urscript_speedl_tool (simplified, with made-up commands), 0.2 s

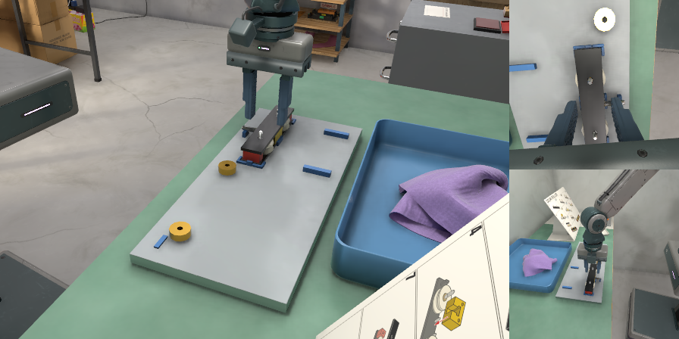R 28 324 653, 0 100 -1, -94 0 35, 40. Camera 394, 2 55 84, 100 -3 0

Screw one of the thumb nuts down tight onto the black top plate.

speedl(in_tool([0.185, 0.040, -0.049, 0.00, -0.04, -0.23]), a=5)
rq_move(163)
